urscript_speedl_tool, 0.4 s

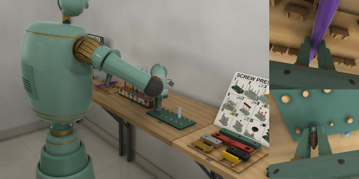R 133 600 1410, 0 100 0, 62 0 -78, 13. L -194 616 1888, -29 93 -23, 62 0 -79, 15. Base. Camera 647, 0 33 94, 100 -1 0

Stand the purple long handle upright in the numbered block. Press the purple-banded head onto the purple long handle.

speedl(in_tool([0.004, 0.001, -0.059, 0.00, 0.00, 0.00]), a=5) # right
rq_move(255) # right
speedl(in_tool([-0.021, 0.003, -0.052, 0.01, 0.06, 0.00]), a=5) # left
rq_move(255) # left
set_base([0.000, 0.000, 0.000])
